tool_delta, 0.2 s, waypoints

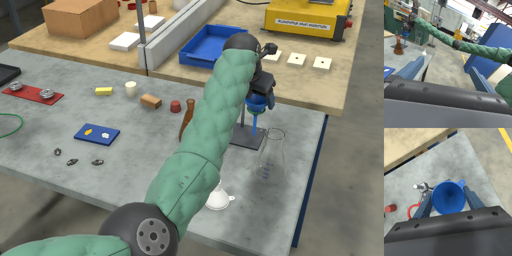R 163 572 852, 30 88 36, 78 -1 -62, 72. L -629 379 669, 93 7 -37, -36 -15 -92, 110. Camera 1585, -2 62 79, 100 3 0

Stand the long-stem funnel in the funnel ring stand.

R500500500500500500518 L500500500500500500500
